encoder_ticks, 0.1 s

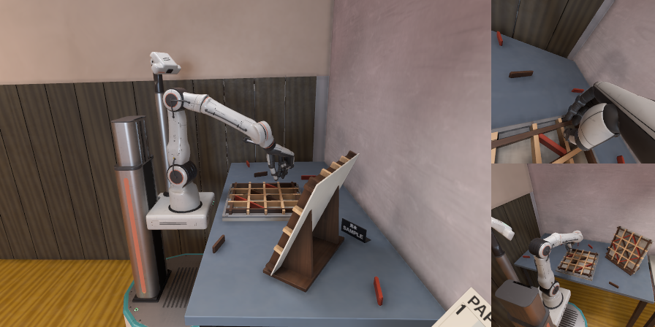R joints 14 -5 120 32 60 -103, 537 32 87, 7 6 -100, 69 72 9, 17, tips 20 46 177, 34 84 178, 9 84 178, -14 58 93, -30 55 84. Torso joints 350. Base. Camera 428 -1278 554, -4 96 -29, 100 3 -3
2206,1994,3418,2410,2733,871,17,20,46,177,34,84,178,9,84,178,-14,58,93,-30,55,84,350,0,0,2048

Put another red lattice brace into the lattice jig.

2153,2085,3317,2387,2775,844,14,22,49,177,34,84,178,9,83,178,-14,58,94,-30,56,84,350,0,0,2048
